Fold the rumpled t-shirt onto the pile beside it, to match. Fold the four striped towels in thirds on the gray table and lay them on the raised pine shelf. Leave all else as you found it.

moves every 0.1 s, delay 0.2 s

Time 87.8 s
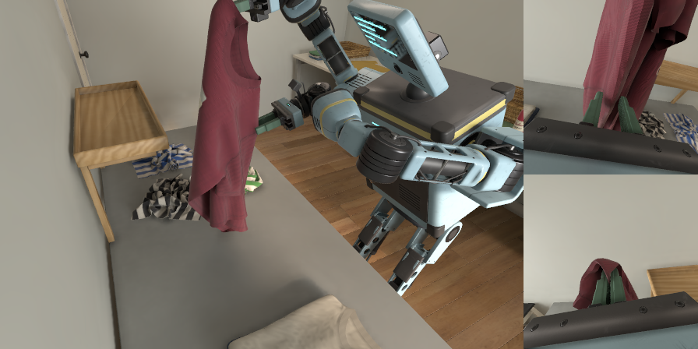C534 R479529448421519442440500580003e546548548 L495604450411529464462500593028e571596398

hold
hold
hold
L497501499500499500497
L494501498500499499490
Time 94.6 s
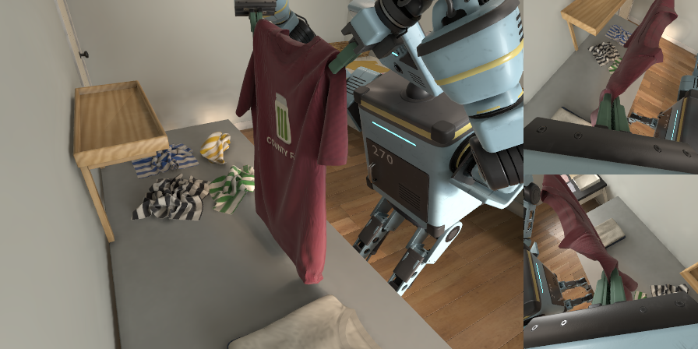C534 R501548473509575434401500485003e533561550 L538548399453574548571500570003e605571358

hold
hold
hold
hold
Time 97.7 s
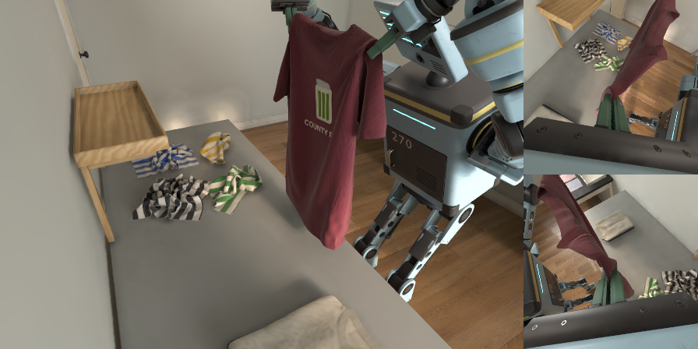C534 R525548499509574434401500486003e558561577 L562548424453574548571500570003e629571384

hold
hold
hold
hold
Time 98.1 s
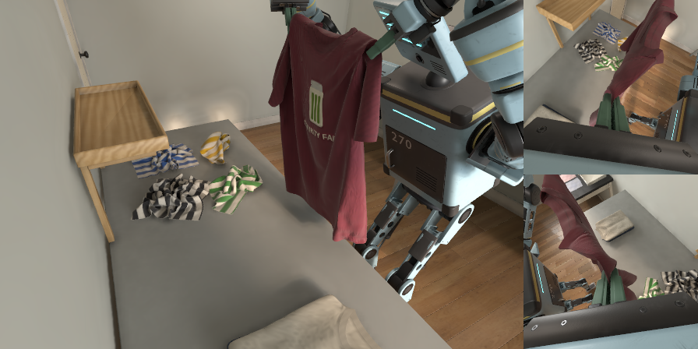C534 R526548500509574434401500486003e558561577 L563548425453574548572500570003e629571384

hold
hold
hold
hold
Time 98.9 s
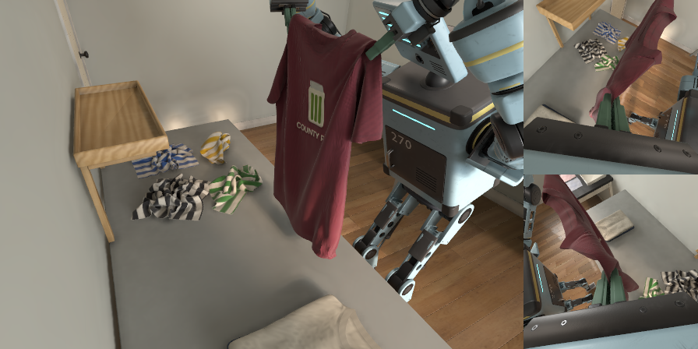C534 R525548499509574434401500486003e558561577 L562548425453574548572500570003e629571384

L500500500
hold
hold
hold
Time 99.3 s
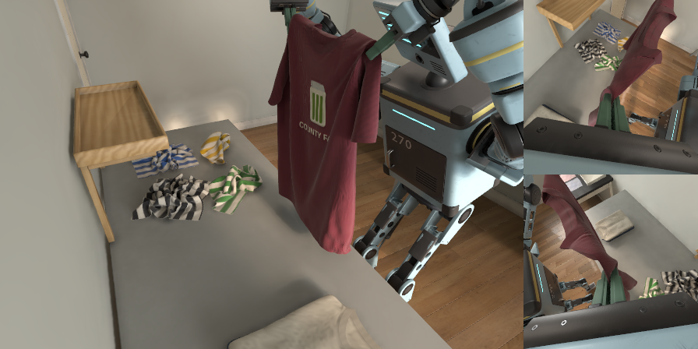C534 R525548499509574434401500486003e558561577 L562548425453574548571500570003e629571384

hold
hold
hold
hold
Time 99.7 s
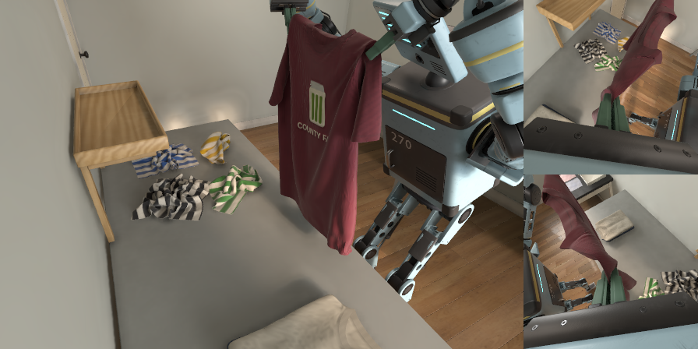C534 R525548499509574434401500486003e558561577 L562548425453574548572500570003e629571384

hold
hold
hold
hold
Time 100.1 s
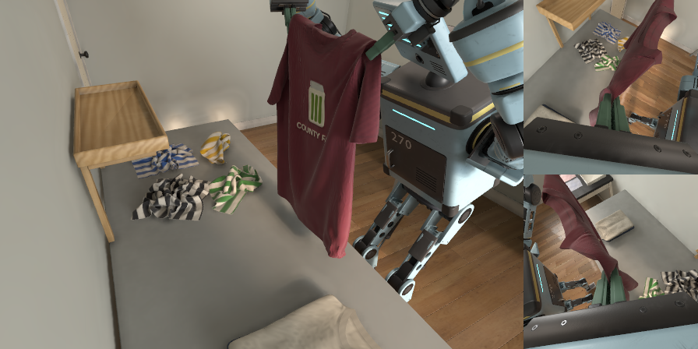C534 R525548499509574434401500486003e558561577 L562548425453574548572500570003e629571384

hold
hold
hold
hold
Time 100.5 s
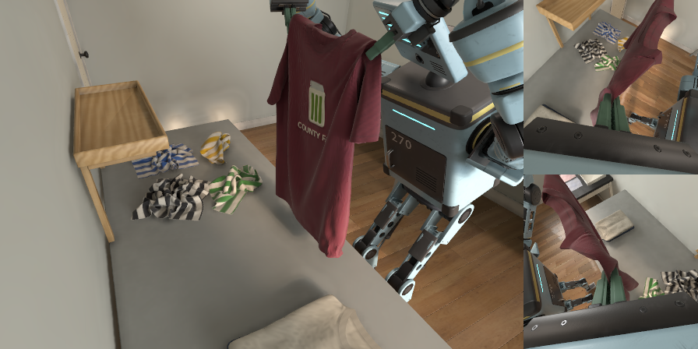C534 R525548499509574434401500486003e558561577 L562548425453574548572500570003e629571384

hold
hold
hold
hold
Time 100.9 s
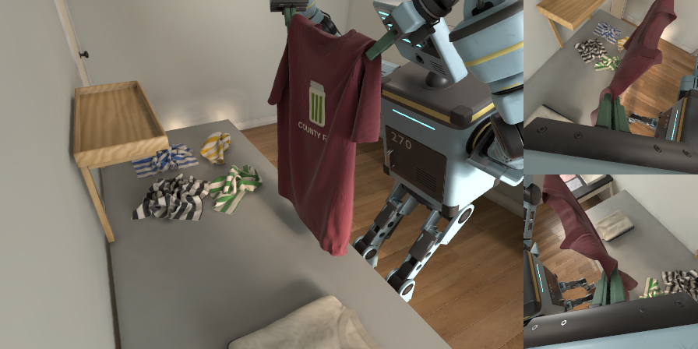C534 R525548499509574434401500486003e558561577 L562548425453574548572500570003e629571384

hold
hold
hold
hold
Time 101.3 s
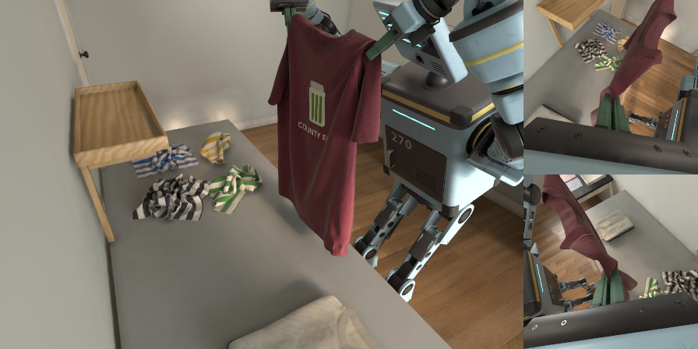C534 R525548499509574434401500486003e558561577 L562548425453574548572500570003e629571384

hold
hold
hold
hold
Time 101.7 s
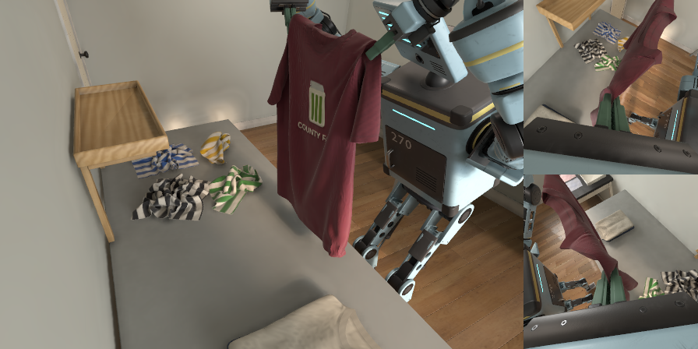C534 R525548499509574434401500486003e558561577 L562548425453574548572500570003e629571384

hold
hold
hold
hold
hold
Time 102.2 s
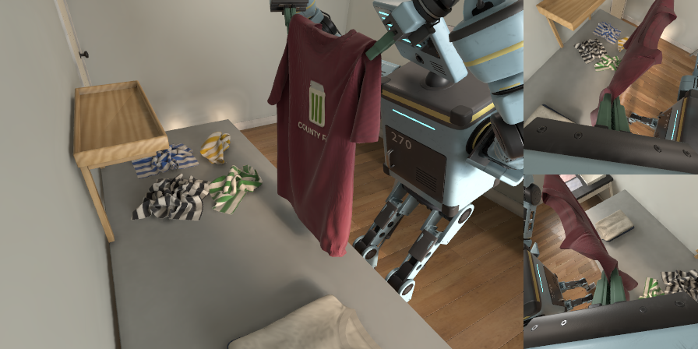C534 R525548499509574434401500486003e558561577 L562548425453574548572500570003e629571384

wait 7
R502500500 L502500500
R514500502500499500500 L514500501500501500500
R526500503500498500500 L527500502500502500500
R533499504500497500500 L534500503499503500500
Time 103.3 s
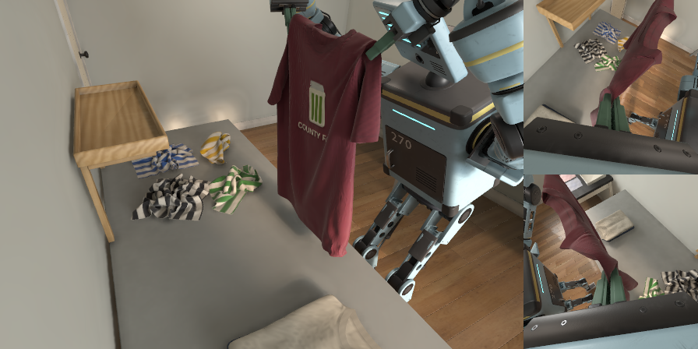C534 R526548499509574434401500486003e559562578 L563548425453574548572500570003e630572383

R534500504501496500500 L534501503499503499500
R532501504501497500500 L531502502499503499500
R529502503501497500500 L529502502500504499500e514503489
R528502503500497500500 L529502503500504499500e518499489
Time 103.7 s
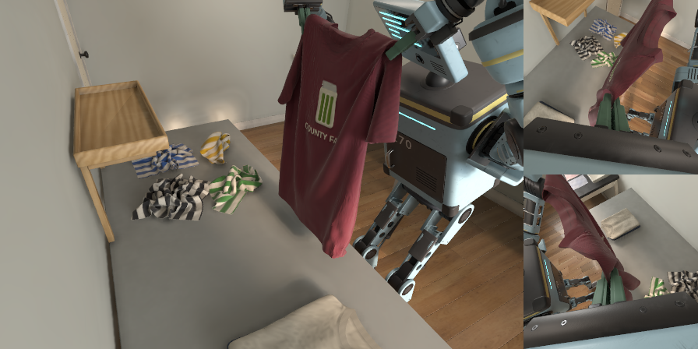C534 R540548501512575435402499482003e562562585 L577548427455575549574501567003e635574378

R527501503500497500500 L528502503499503499500e520497490
R525501503501497500500 L525502502499503499500e516499492
R522503503501496499500 L522503502500503499500
R518503502 L518503502500503499500
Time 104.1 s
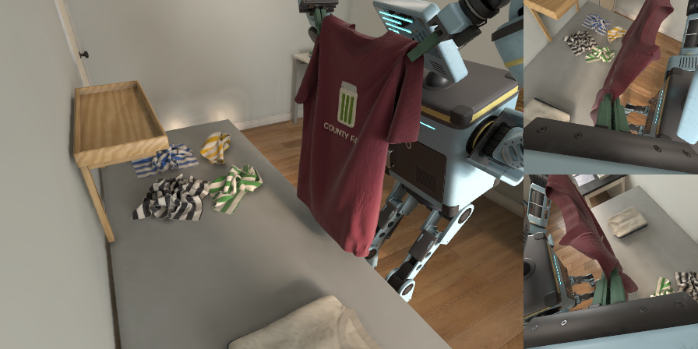C534 R552549503514575436402499478003e564563590 L589550428458576550577501564003e643574373

R515503501500497500500 L515503502499503499500
R513504501501497500500 L512503502499503499500
R509504501501497500500 L509504501499503500500
R506505500503497501500 L505506500498503499500
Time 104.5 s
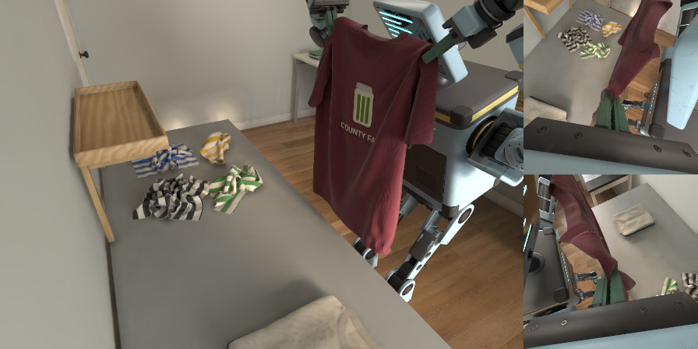C534 R559551503517576437403500474003e565563592 L596551429461577551579500561003e645575372

R503507499504497502500 L503507500496502497500
R503510499505497502500 L503510500495502497500
R503512501506497502500 L503512500495503497500
R503514501506498502500 L503515500495503497500
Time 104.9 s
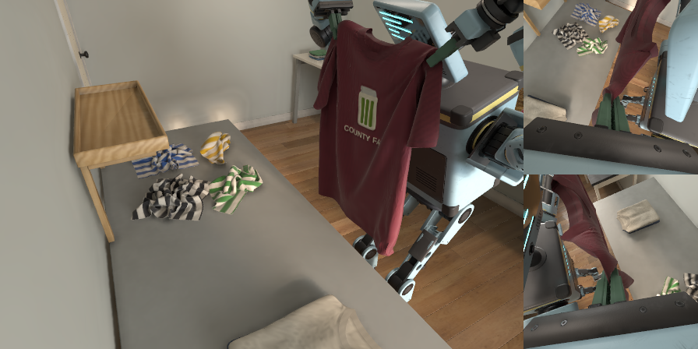C534 R562554503518579442405499470003e565563591 L598554429465580549581500558003e645575371

R502516500505498502500 L502516500495502497500e501503498
R502520500505497502500 L502519500495502497500e507502496
R502522501506497502500 L503521500495503497500e510501495
R502523501506498502500 L503523500495503497500e507504495
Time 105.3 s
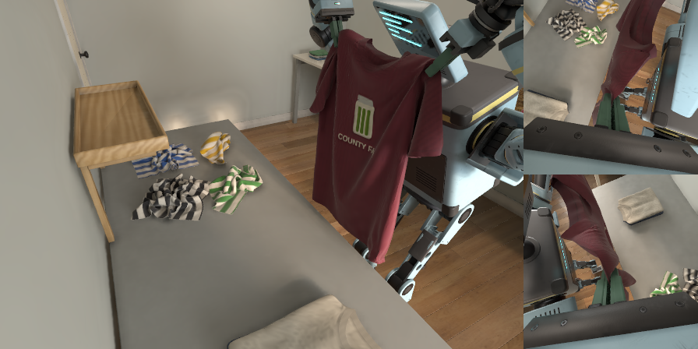C534 R563560503517584449406499467003e564563591 L600560429470585544583501555003e646576370

R502524501505498502500 L502524499495502497500
R501527501505497502500 L501527499495502497500
R502528500505497502500e494508501 L502528500495503497500
R502530500506498502500 L502530500495503497500
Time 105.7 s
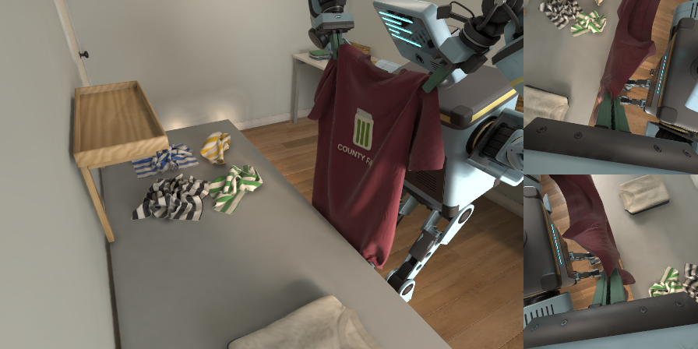C534 R564571504516589457407499464003e563566592 L600571429475589539585501552003e647579368

R501531501506498502500 L502531499495502497500
R501532502505497502500 L502533499495502497500
R501534501505497502500 L501534500495503497500
R501535501506498502500 L501534500495503497500e502512495
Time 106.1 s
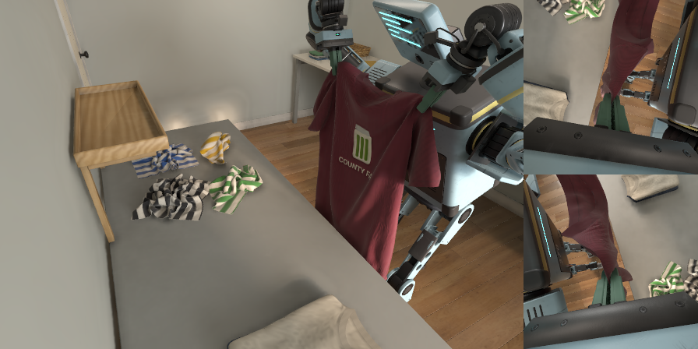C534 R564584504514592465408499460003e561569593 L601584429481593533587501549003e648585366

R501535501506498502500 L501535499495502497500e503511495
R501536502505497502500 L501536499495502497500
R501533502505497502500 L501534500496502498500
R500523501 L501523500498502498500
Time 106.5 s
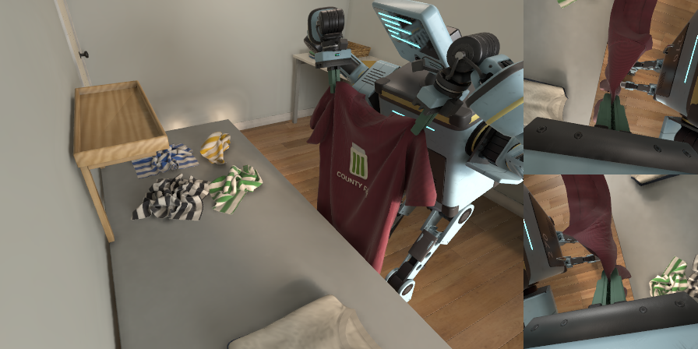C534 R564599504513595473410500457003e559572593 L602599429486596526589500546003e648590364

L500507500499501499500
hold
R500499501
hold
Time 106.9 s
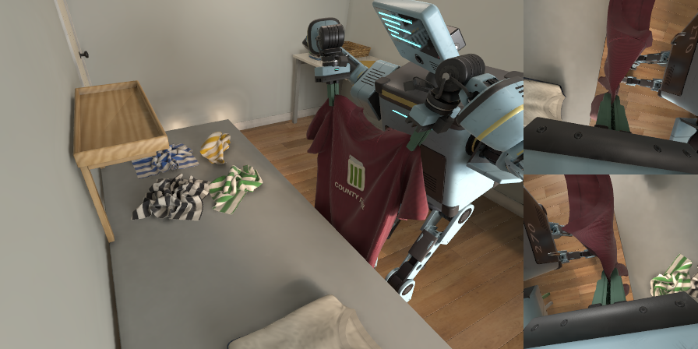C534 R564607505512597477410500456003e558573593 L602607429489597523590500544003e648593363

hold
hold
hold
R500502500 L500502500
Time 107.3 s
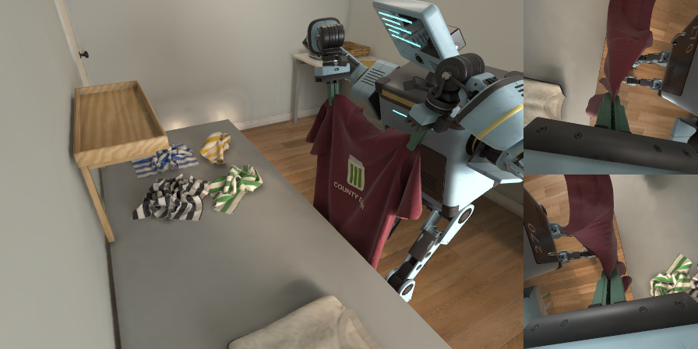C534 R564607505512597477410500456003e558573593 L602607429489597523590500544003e648593363

R499507499e501502500 L499507499e494513499
R499513499e502505500 L499513499e487524499
R499518499501500499500e502510500 L499519499501500499500e484531499
R499521500e502514500 L500522500e485532499
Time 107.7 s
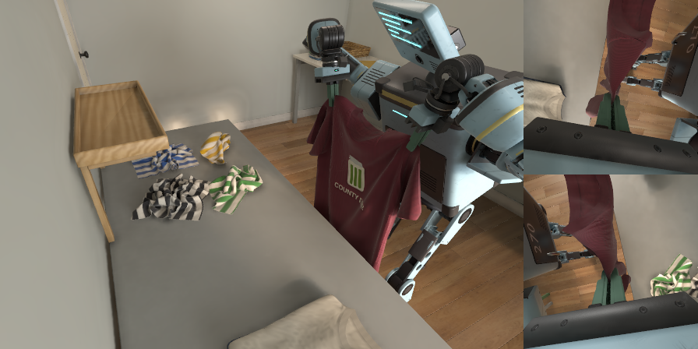C534 R564609505512597477410500456003e558574593 L601609429489597523590500544003e645598363

R500526500e502518502 L500526500e486535499
R501524500e502519502 L500524500e488531499
R501522500e501520501 L501522500e489529500
R500521501e501520501 L501521500e490528500
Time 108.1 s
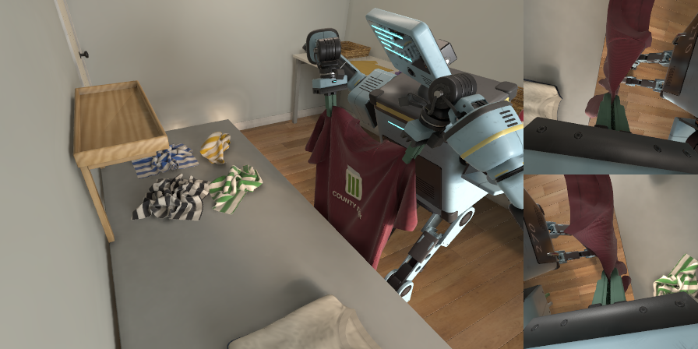C534 R564620504513597478410501456003e559581593 L601620428490596524590499544003e640613362

R500521501e501520501 L500521500e491526500
R500521500e500520501 L500521500e492525500
R501520500e500519501 L501520500e492524500
R501520500e501518501 L501521500e493524500
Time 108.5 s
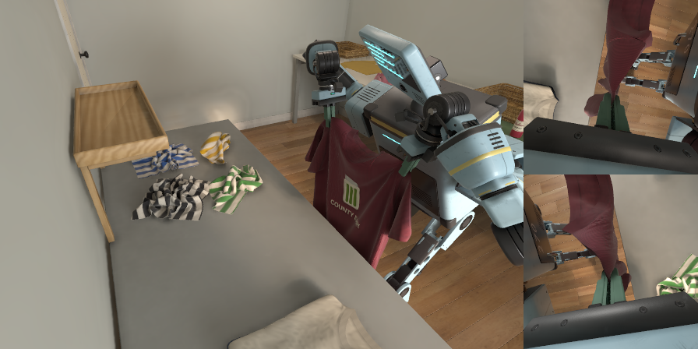C534 R564629505512597477410501456003e559590594 L601629428489597524590499544003e636625362

R500520500e501518501 L500521500e493523500
R500520500e501519501 L500520500e493523500
R500521500e501519501 L500520500e493523500
R500522500e500519501 L500521500e493524500
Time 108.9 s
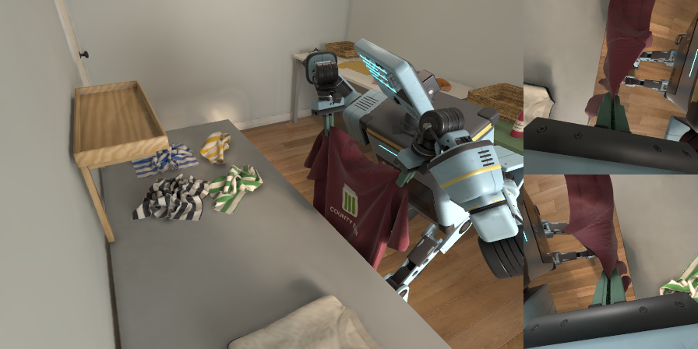C534 R564638505512597477410501456003e560598594 L601638428490597524590499544003e633635362

R500520500e501518501 L500521500e494522500
R501522500e501518501 L501522500e494523500
R501521500499499501500e501518501 L501521501499500501500e494523500
R500517500e502516502 L501518501e493520500
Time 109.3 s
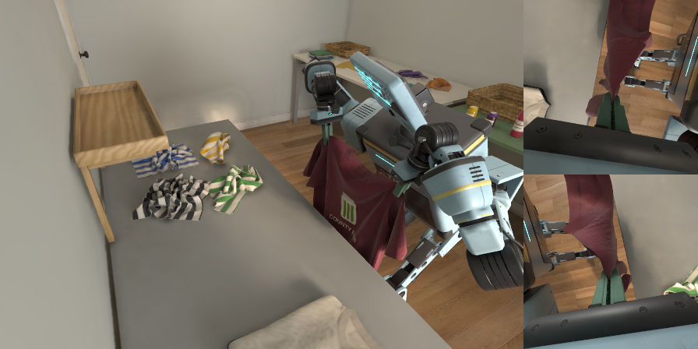C534 R564647505512597477410501456003e560606594 L601648428490597524590499544003e631646361

R500512501e503514501 L500512500e493516501
R501507501e503509500 L500506500e495511501
Re503502500 Le497504501
L501500500
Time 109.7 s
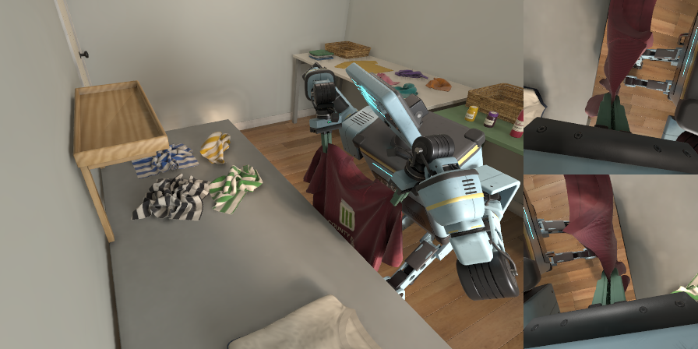C534 R564654505512597477410500455003e561612595 L602654429489597523590500544003e628652362

hold
hold
hold
hold
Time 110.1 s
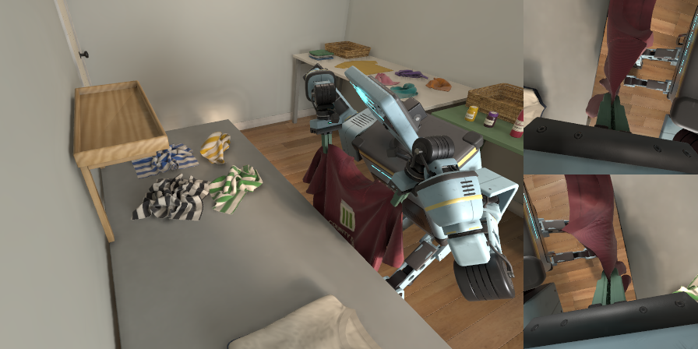C534 R564654505512597477410500455003e561611595 L602654429489597523590500544003e628652362

R500500500
hold
B506500500
B518500500
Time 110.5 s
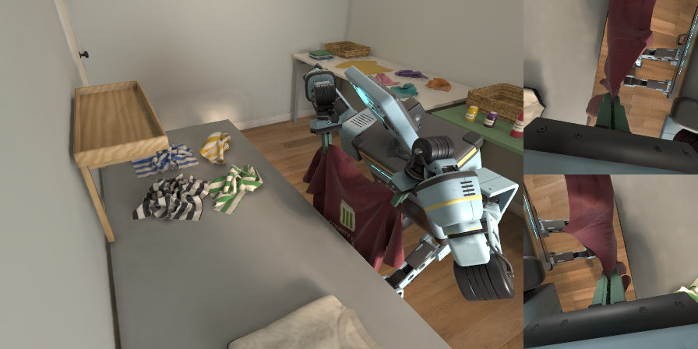C534 R564654505512597477410500455003e561611595 L602654429489597523590500544003e628652362

B532500500
B544500500
B553500500
B559500500
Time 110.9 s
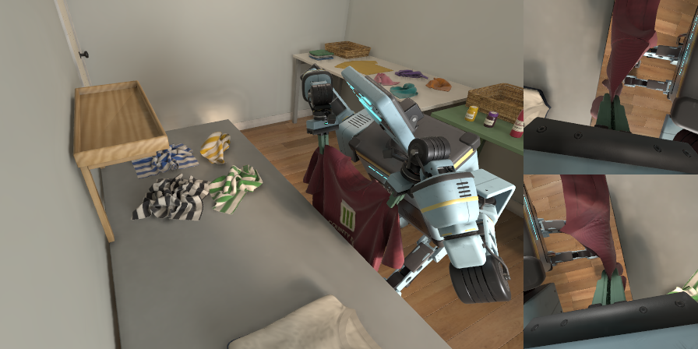C534 R556654501511597476410500456003e551611589 L594654425488597523590500545003e617652357

B562501500
B563501500
B560500500
B554500500
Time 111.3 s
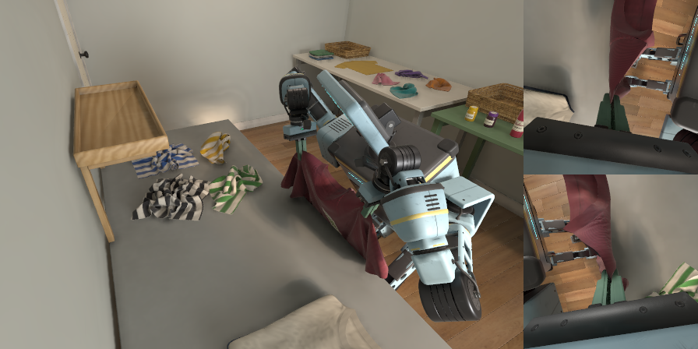C534 R533654489512597477410500456003e527611577 L571654413489597523590500545003e593652345

B545500500
B534500500
B521500500
hold
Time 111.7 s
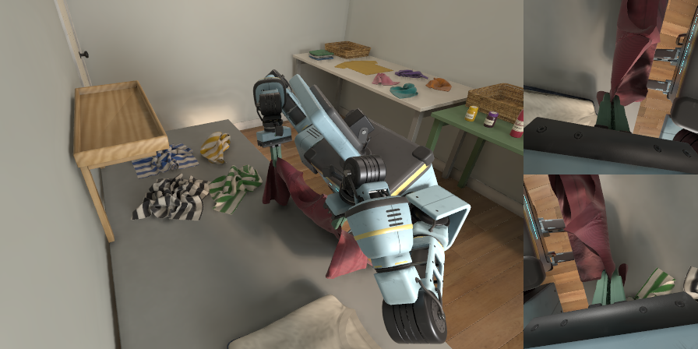C534 R513655479512597477410500455003e509611568 L550655403489597523590500544003e575652336

hold
B500500500
hold
hold
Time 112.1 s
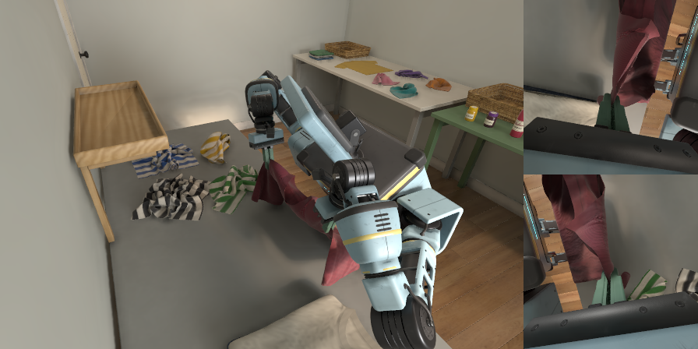C534 R510654478512597477410500455003e507611567 L548654402489597523590500544003e573652335

hold
hold
hold
hold
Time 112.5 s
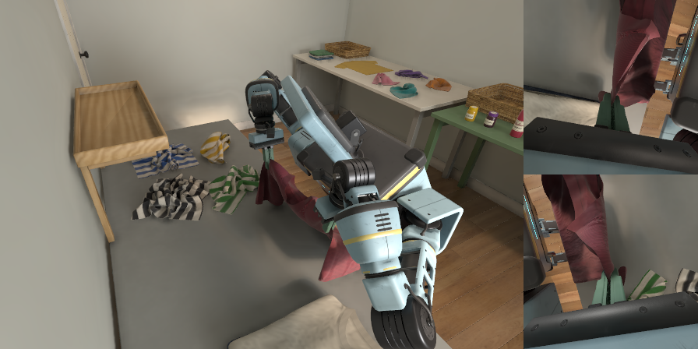C534 R510654478512597477410500455003e507611567 L548655401489597523590500544003e573652335

hold
hold
hold
hold
